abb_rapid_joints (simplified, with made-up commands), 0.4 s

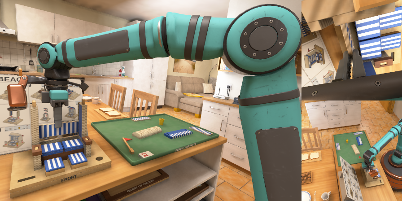R joints -56 13 88 0 79 -58, 464 605 927, 0 0 -100, -91 -42 0, 7. Base. Camera -127 427 1136, 95 -24 -18, -22 -97 9
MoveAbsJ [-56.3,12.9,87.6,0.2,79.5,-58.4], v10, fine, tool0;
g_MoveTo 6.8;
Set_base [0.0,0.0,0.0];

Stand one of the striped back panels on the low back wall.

MoveAbsJ [-56.3,13.0,88.5,0.2,78.5,-58.4], v30, fine, tool0;
g_MoveTo 0.0;
